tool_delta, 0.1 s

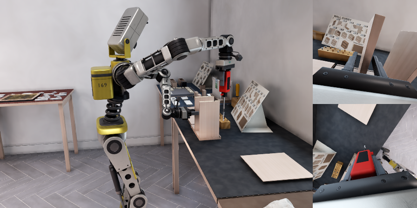R 340 264 1394, 0 100 0, -68 0 -73, 42. L 254 492 1659, 100 0 9, 9 0 -100, 44. Base. Camera 1432, -1 25 97, 100 3 0

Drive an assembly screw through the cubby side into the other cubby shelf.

R500500499500500500490 L500500500500500500460 B500500500
